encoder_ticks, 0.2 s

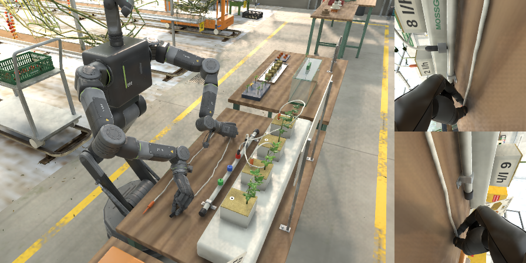R joints 67 37 -105 86 19 -94 64, 497 -356 13, -16 -75 -64, 98 -21 1, 0, tips 15 38 125, 16 57 126, 6 44 71, -10 41 63, -21 40 57. L joints 76 17 -120 83 34 -98 76, 491 228 13, -11 76 -64, -99 -15 0, 0, tips 15 -37 125, 16 -55 126, 6 -44 71, -10 -41 64, -22 -40 58. Torso joints 336. Base. Camera 953 -1012 917, -40 73 -56, 88 47 -1
2814,2467,853,3027,2262,984,2779,0,15,38,125,16,57,126,6,44,71,-10,41,63,-21,40,57,2913,2244,684,2994,2436,930,2912,0,15,-37,125,16,-55,126,6,-44,71,-10,-41,64,-22,-40,58,336,0,0,2048

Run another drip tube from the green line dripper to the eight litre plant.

2813,2468,853,3027,2264,986,2778,0,16,46,122,18,46,123,6,44,71,-10,41,63,-21,40,57,2912,2244,684,2994,2436,931,2912,0,16,-45,122,18,-45,123,6,-44,71,-10,-41,63,-21,-40,56,336,0,0,2048
